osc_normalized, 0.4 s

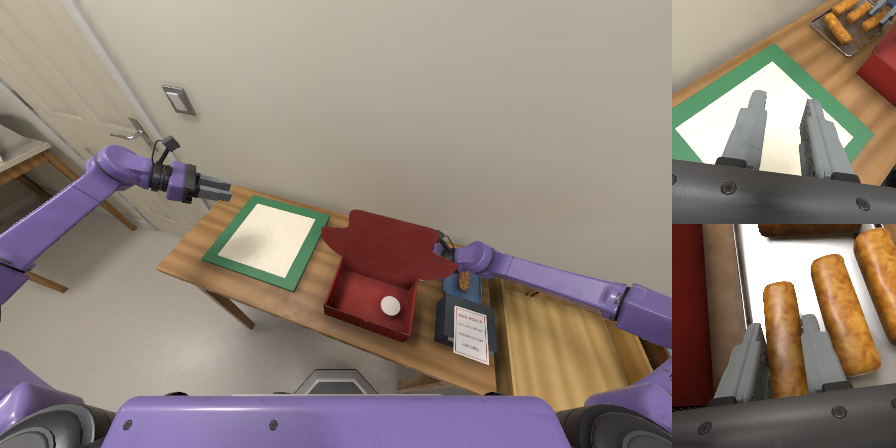R 471 -221 30, 31 70 -64, 91 -41 0, 30. L 566 295 249, 28 -77 -57, -94 -34 1, 30. Base. Head 0 52. Camera 126 0 665, 62 0 -78, 0 -100 0

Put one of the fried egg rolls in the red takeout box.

[0.002, 0.002, -0.002, 0.000, 0.000, 0.000, 0.42, 0.000, 0.000, 0.000, 0.000, 0.000, 0.000, 0.36, 0.000, 0.000, 0.000, 0.000, 0.000]
